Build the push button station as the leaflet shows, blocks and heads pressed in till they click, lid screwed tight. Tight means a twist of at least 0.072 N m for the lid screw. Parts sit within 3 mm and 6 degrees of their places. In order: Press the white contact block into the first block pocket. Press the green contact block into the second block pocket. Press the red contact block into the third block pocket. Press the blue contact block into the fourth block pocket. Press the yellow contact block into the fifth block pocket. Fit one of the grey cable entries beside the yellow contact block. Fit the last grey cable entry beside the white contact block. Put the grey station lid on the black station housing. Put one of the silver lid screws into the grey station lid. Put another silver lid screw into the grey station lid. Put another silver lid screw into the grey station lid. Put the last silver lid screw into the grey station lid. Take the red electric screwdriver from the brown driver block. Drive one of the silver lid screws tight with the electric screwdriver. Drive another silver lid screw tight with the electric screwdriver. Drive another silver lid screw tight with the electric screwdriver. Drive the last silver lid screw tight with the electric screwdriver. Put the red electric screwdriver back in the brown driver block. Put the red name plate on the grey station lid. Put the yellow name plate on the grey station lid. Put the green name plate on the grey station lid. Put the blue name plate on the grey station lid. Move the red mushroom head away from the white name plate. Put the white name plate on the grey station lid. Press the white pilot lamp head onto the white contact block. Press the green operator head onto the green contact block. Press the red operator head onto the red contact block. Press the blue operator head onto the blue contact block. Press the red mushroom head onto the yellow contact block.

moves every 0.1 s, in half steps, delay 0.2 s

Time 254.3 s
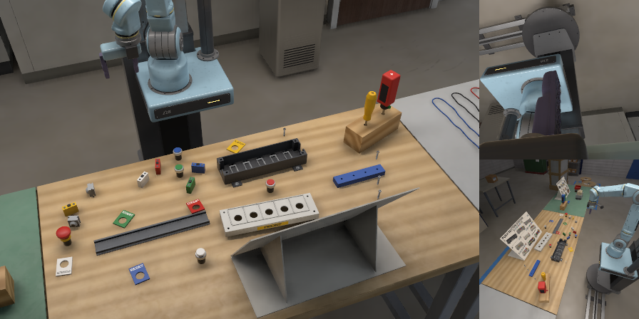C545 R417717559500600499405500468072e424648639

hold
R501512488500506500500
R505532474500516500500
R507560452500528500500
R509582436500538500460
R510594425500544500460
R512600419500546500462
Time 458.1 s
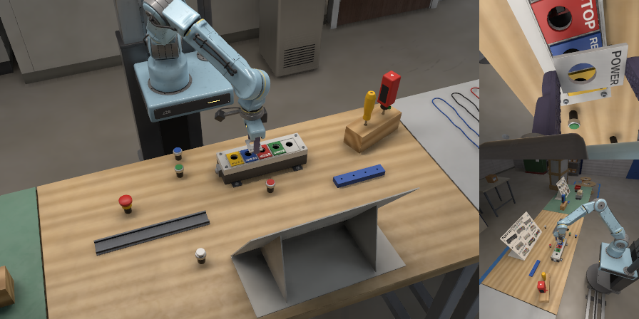C545 R507764539500600500525500403053e448679581

R570518531e546526495
R553532523498496499500
R530538510
R511534506
R500520500
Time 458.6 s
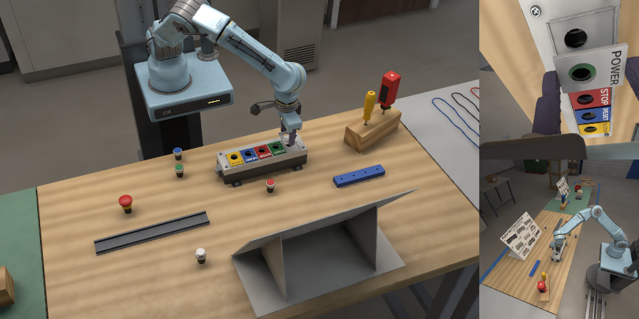C545 R528768548500600500532500405053e461685580

R500508500
R500502500
hold
hold
hold
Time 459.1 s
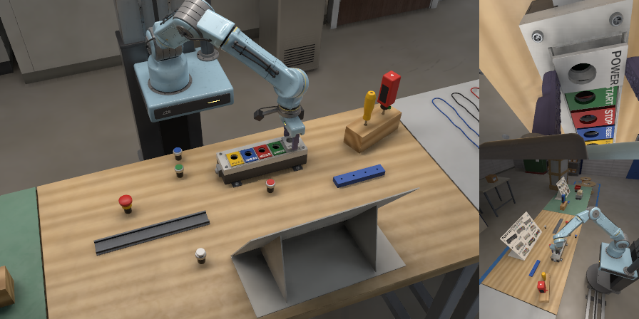C545 R529772548500600500532500405053e461686579

R500508500502498501500
R500514500500498503500
R500516500
R499510502
R500506500
hold
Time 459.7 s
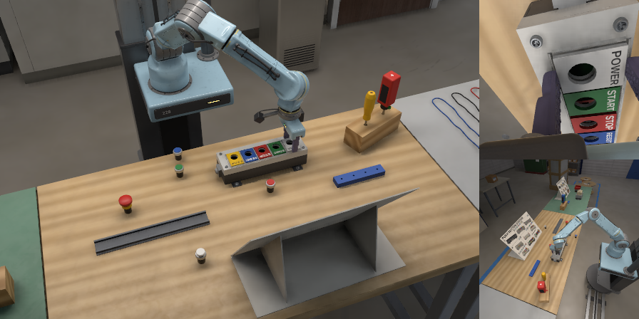C545 R529775548499600500532500405053e462687578

hold
R500504500500500500515
R500504500500500500506
hold
hold
R500502500
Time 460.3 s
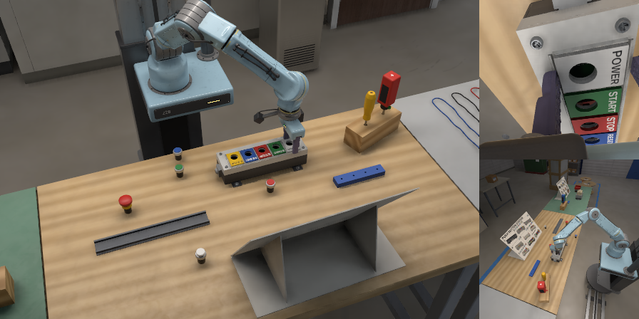C545 R528775548499600499532500405059e462687578

R499500502
R497488498500502500500
R495468491498504499500
R487460475496512499482
R474472455494522498500
R458488430489532494500
R443496406486542492500
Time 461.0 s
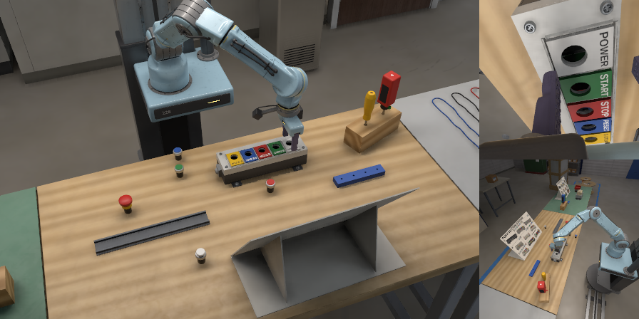C545 R526769545499600497526498403054e460684580

R436500393484548488500
R435502387483550487500
R432500385484552485500
R434498386485552483500e462520471
R432498385485550481500e462524468
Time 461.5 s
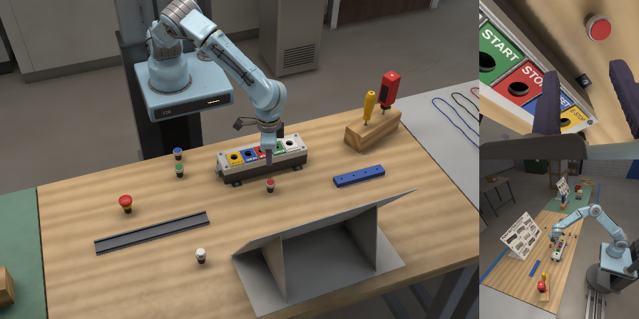C545 R510768517505598483483484403041e451685575

R431500384486550479500
R434500386487550477500
R431500384487550475500
R431498384488548473500
R435498387488548473500
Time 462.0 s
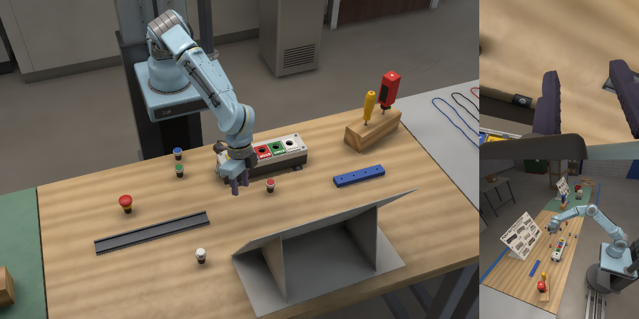C545 R493768489511594468441480422041e443692568

R439500395489544474500
R445502405491538475500
R454516422493530480500
R467538442495524484500
R481548463496514489500
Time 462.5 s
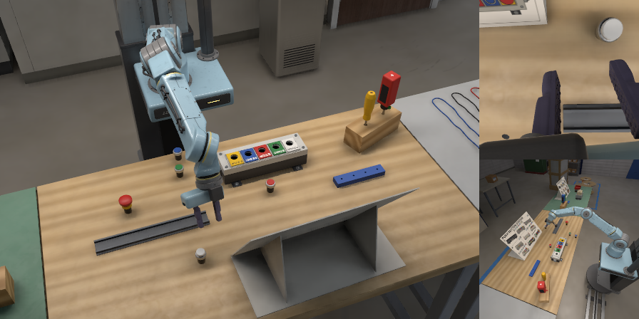C545 R474768458517586452409494458041e437712556

R493542482496506495500
R498528496
R500514500
R500506500
hold
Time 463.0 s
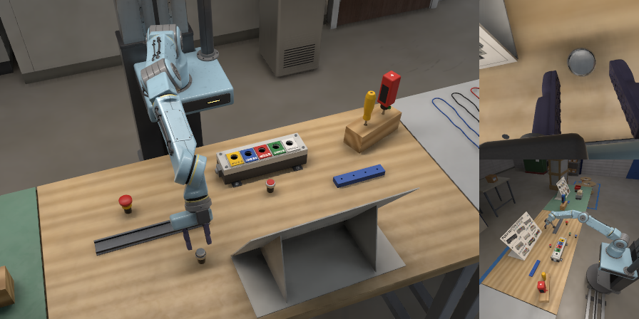C545 R470778451518584449406500467041e436720553

hold
hold
R500510493
R499522484
R498530486
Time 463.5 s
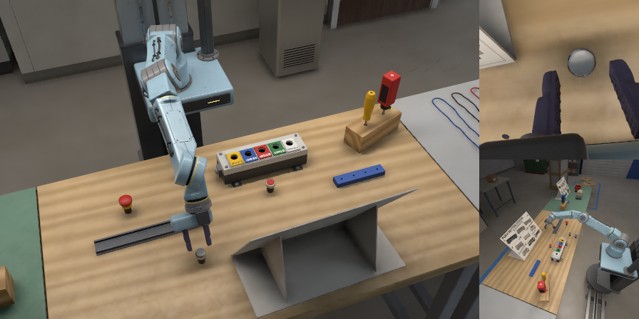C545 R470779450518584449406500467041e437722553

R495524494500500500460
R496514499
hold
hold
R500502500
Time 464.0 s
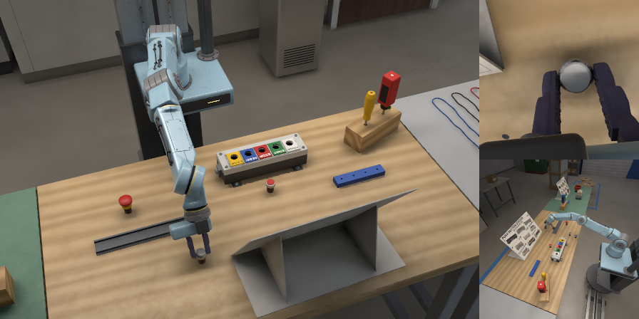C545 R469784448518584449406500467027e437727552

hold
R500498500
R500476500
R503446502
R511414516500502500500
R521400531501506498500
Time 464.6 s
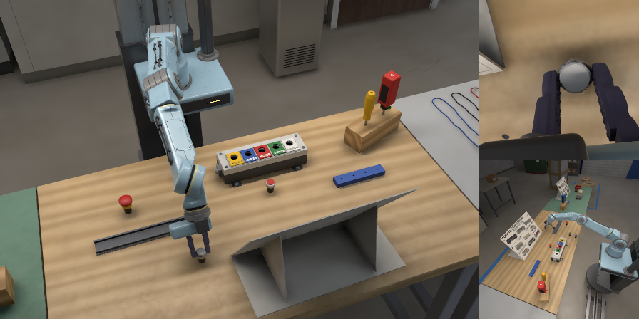C545 R469780448518584449406500467027e438724552

R534408554502510501500
R548428572502512501500e511394549
R559454588502514501500e520400556
R566478598503514500500e538408562
R571492605502516501500e553420566
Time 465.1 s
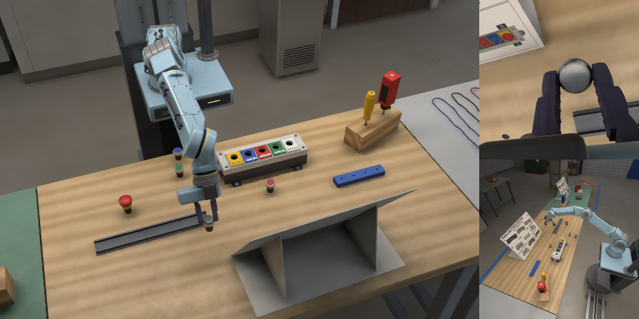C545 R478758462514584448403500475027e441698564

R570498606502518501500
R570500606502518501500
R569500604502516501500
R572500603502516501500
R572500603500518500500
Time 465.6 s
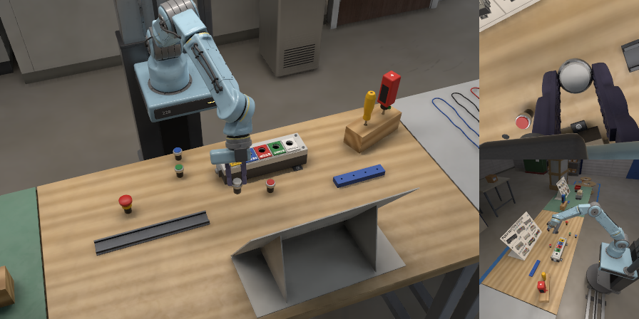C545 R497756490505585447400500490027e456680583

R572500606500518500500
R572500606499518502500
R570500602499516502500
R570500602499516502500
R564500594500516500500
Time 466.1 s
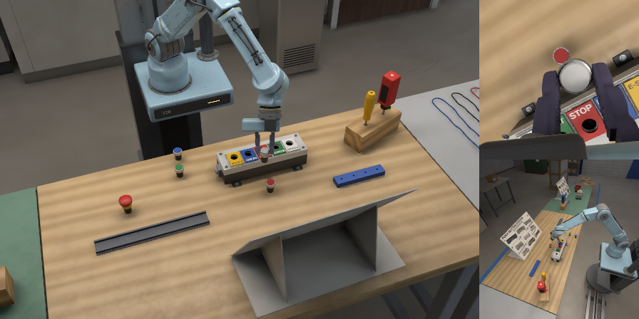C545 R517756519497585447400500506027e473673602

R555502580500514500500
R542516560499510502500
R532532547499506502500
R518538526500504500500
R505534509e512512494
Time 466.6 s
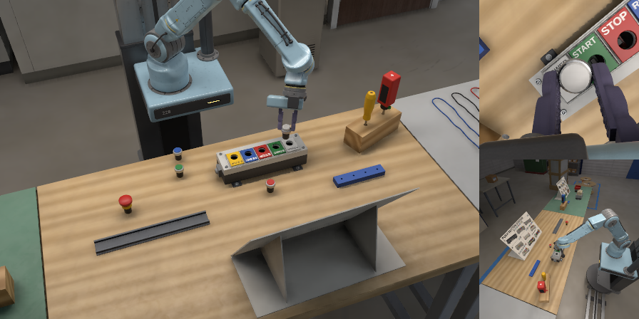C545 R532758541490584447402500519027e483674613

R502522501
R500512500
hold
R500500500
hold
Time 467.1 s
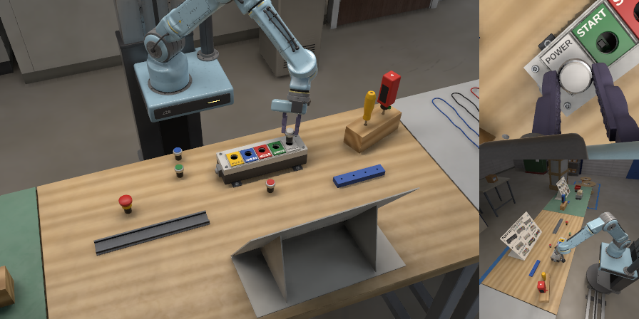C545 R533765543489584447402500520027e485676612

hold
R500506500501500498500
R501514498502500497500
R501522498
R501524498501500498500
R500526500
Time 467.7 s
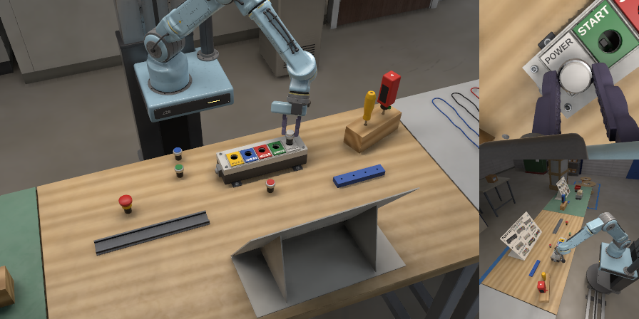C545 R534768543490585448402501520027e486677611

R501528498
R501534498
R500532497
R500528497
R501516498
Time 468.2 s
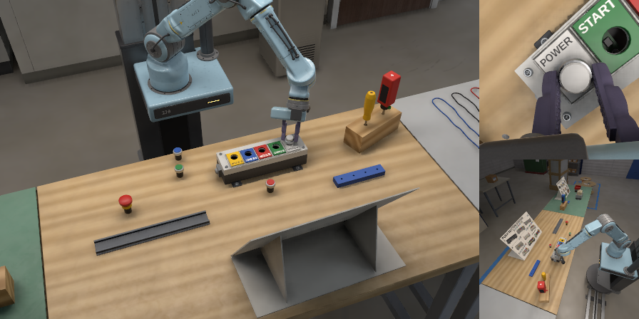C545 R533773543490585448402501520027e488680610

R501508498
R502498501
R502496501
hold
hold
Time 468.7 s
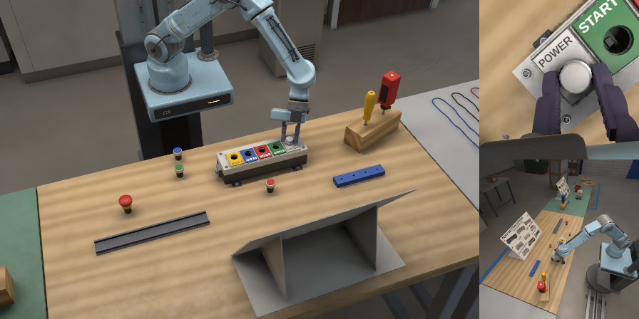C545 R533773543490585448402501520027e488680610

R502496501500500500514
R502496501500500500505
hold
hold
R500500500
R500498500
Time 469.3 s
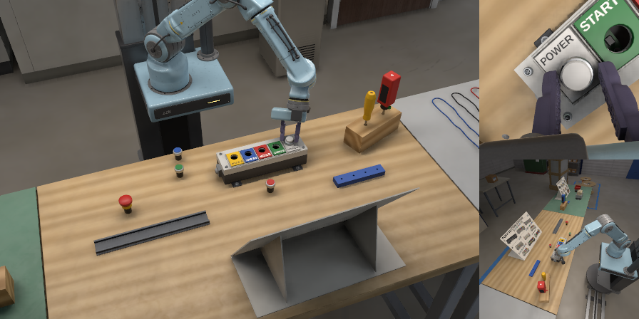C545 R534773543490585448402501520032e488680610

R500484500
R500464500
R487452497503500500500
R468458493508500499500
R443472489511500499509
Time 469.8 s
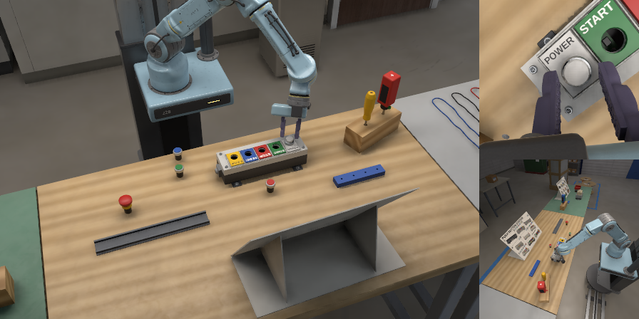C545 R533766543491585449402501520032e485676611

R421488485514500498500
R402498483518500496500
R387502479522500497500
R380502479524498495500
R380502476524498495500
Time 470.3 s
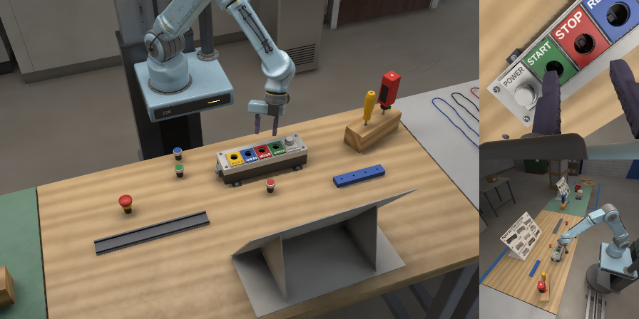C545 R510762538493592462402500520041e467668606

R375502475524500495500e408486465
R377502476525500497500e410492466
R380500479525500497500
R382500480522500497500
R390508479521500496500
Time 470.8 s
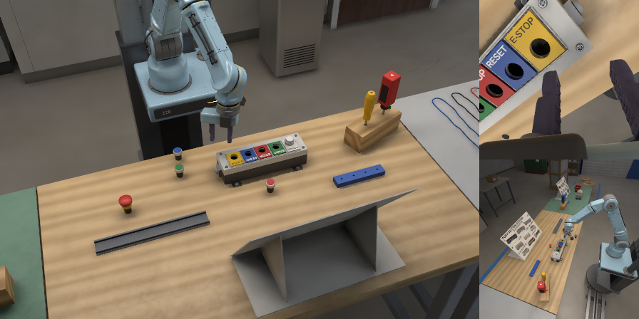C545 R476763532497599484402500519041e444664597

R399520480520500497500
R423538486515498497500
R447558490510498497500
R472562494506500499500
R488548499
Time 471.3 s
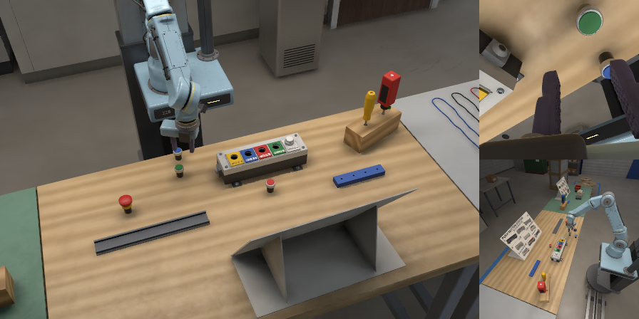C545 R454769528500600498402501518041e431667591

R496528502
R500512500
R500506500
hold
R500500500
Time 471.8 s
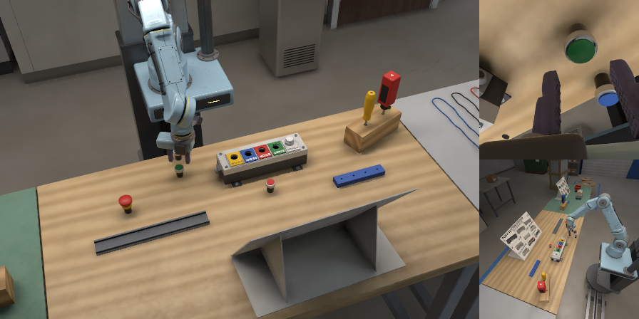C545 R451778527500600500402500519041e430672584

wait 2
R495512491
R491524483
R488528486
R490524497500500500460
R494514501
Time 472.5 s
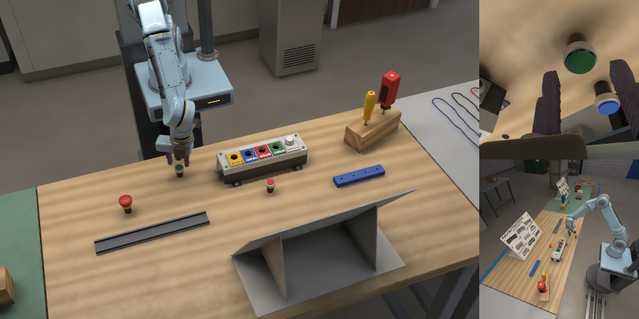C545 R450782525500600500402500518041e430675581

hold
hold
hold
hold
R500496500
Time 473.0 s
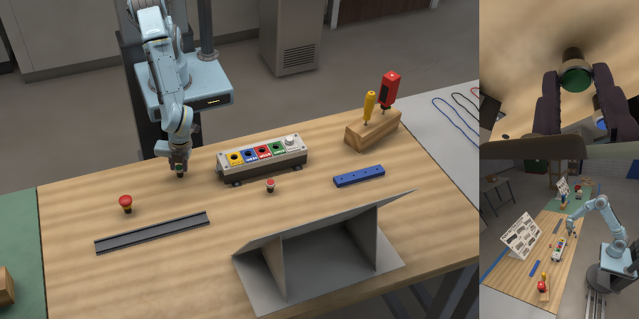C545 R449784525500600500402500519027e430676580

R500474500
R504446501
R520416503e498466539
R542400507
R572408515
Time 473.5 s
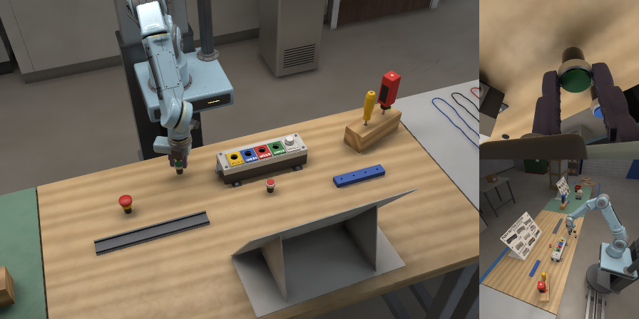C545 R449776525500600500402500519027e429671586

R598430520
R615462520
R624482522500502500500
R627496525
R629500526
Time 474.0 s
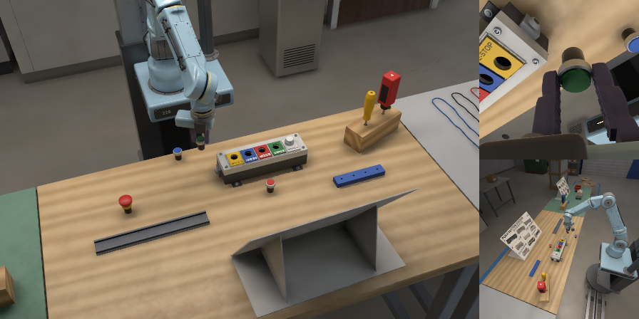C545 R473757530500600500402500519027e441667593

R626502523
R623500524
R611500522e557528491
R597504519
R571516512
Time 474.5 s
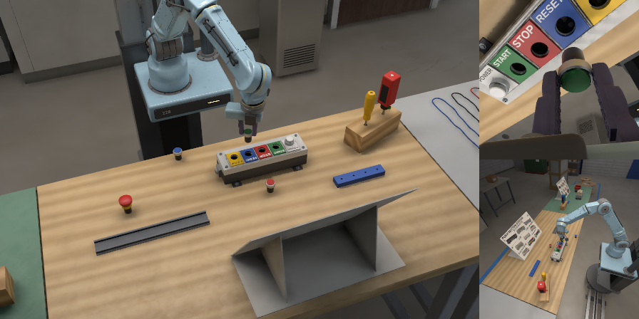C545 R508757537500600500402500519027e459673591

R553530510
R529534505
R510532503
R500518500
R500508500
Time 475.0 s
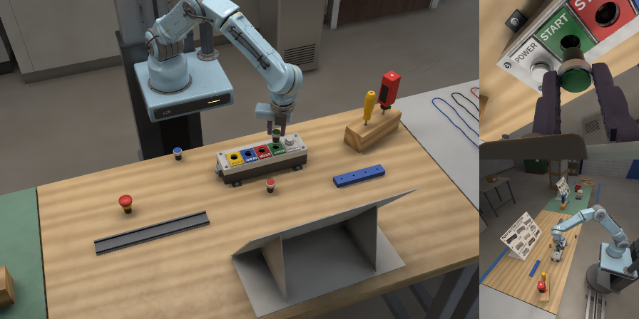C545 R523763539500600500402500519027e467680589

hold
hold
hold
R498508499
R497514500
R497520500
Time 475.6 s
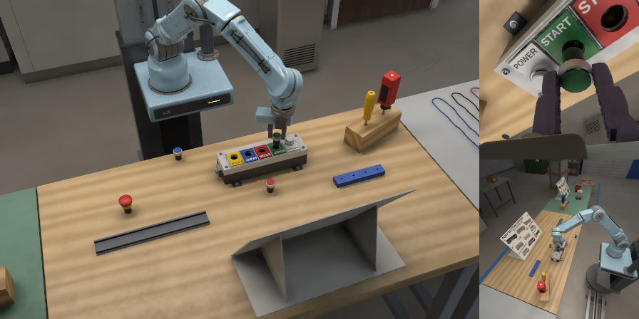C545 R523765539500600500402500519027e468680588

R498524499
R500528500
R500530500
R500532500
R500534500
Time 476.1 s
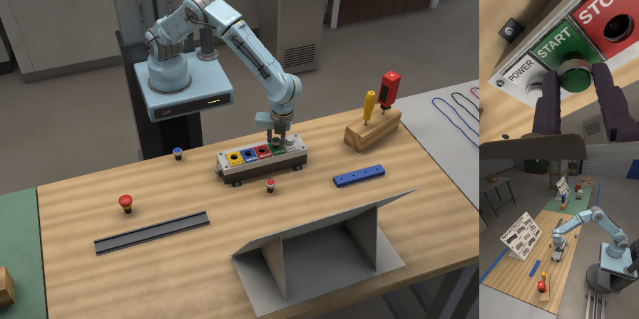C545 R523771539500600500402500519027e469682587

R502530501
R500518503
R502506501
R502496501
R500494503
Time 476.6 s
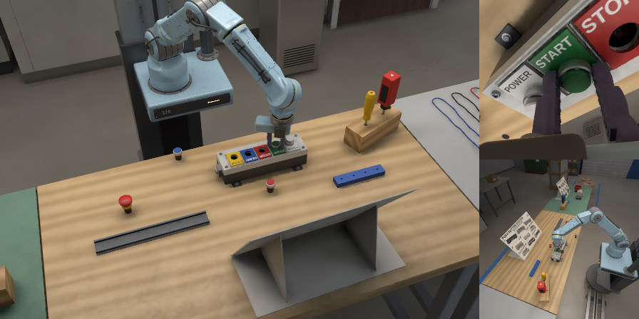C545 R523774539500600500402500519027e469683586

hold
hold
R502494501500502500515
R502494501500502500505
hold
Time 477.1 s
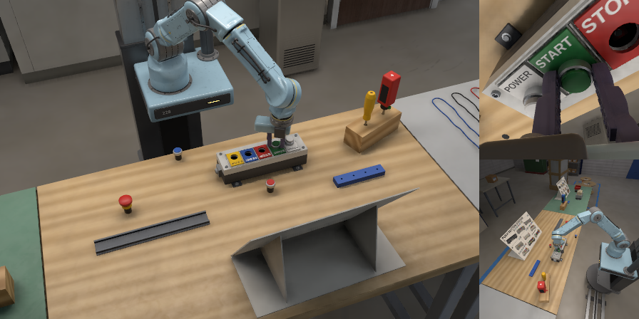C545 R523773539500600500402500520029e469683587

hold
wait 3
R500498500
R501488498
R501472496
R499468484
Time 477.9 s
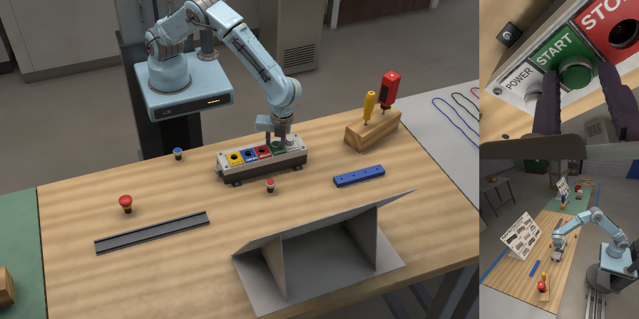C545 R523772539500600500402500520032e469682587

R497478468
R494492445500498500500
R491498423
R490504411500500500509
R490510414500500500500
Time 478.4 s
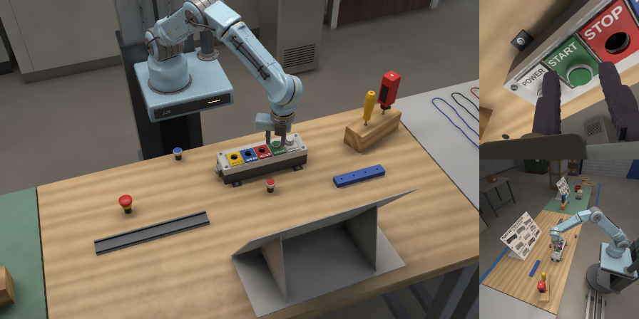C545 R522767530500600500402500519032e469687583

R492524431
R495542451
R498548470
R498540486500500500500
R500524497
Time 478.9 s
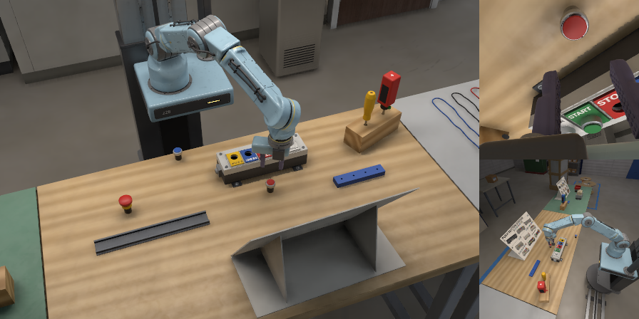C545 R520772512500600500402500519041e471700574

R500512500
hold
hold
hold
R495514494
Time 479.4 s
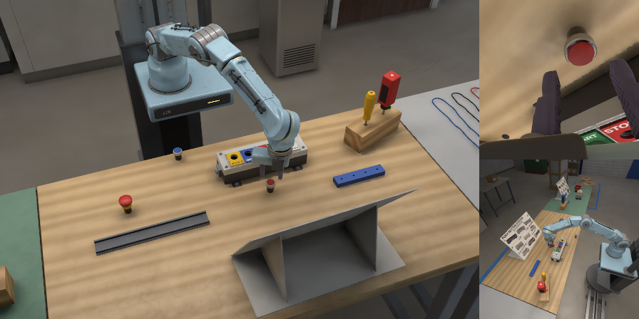C545 R520778511500600500402500519041e471703572

R490528487
R489532489e491518485
R492524497
R496514502
hold
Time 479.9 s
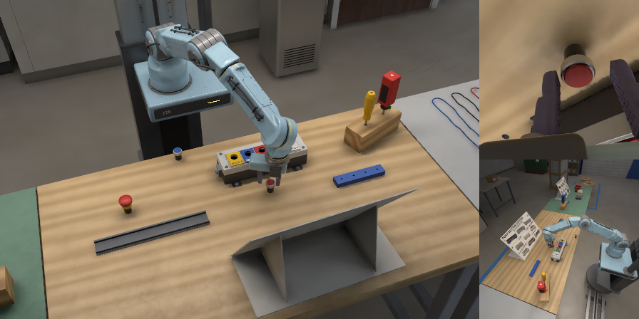C545 R518784509500600500402500519041e470707570

hold
R500498500500500500460
hold
hold
hold
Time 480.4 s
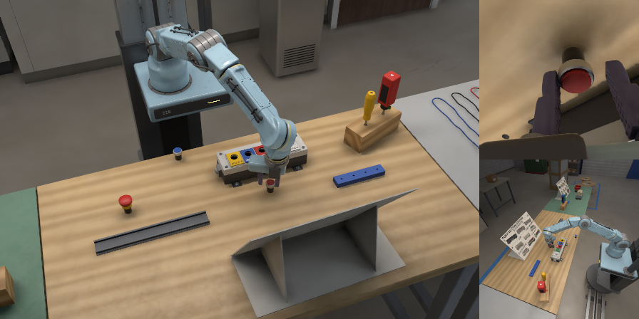C545 R518784509500600500402500519026e470706569

hold
hold
R500496500
R498474499
R500444500
